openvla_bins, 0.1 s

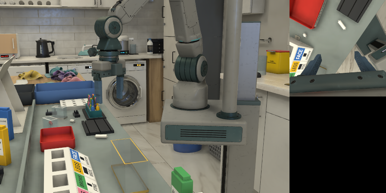R -115 2 1004, -1 98 21, 62 -16 77, 84. Base. Camera 381, -1 -98 -21

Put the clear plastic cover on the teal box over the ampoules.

134 133 107 128 140 130 194 128 128 128
